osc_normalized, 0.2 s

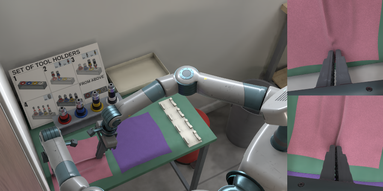R 667 244 17, 13 27 -95, 90 -44 0, 3. L 752 420 15, 4 10 -99, -90 43 0, 5. Base. Camera 35 735 1366, 40 -50 -77, -78 -63 1

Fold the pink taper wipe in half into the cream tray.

[0.001, -0.001, 0.009, 0.015, -0.008, 0.000, 0.92, 0.000, -0.001, 0.010, 0.023, -0.020, -0.001, 0.89, 0.000, 0.000, 0.000]
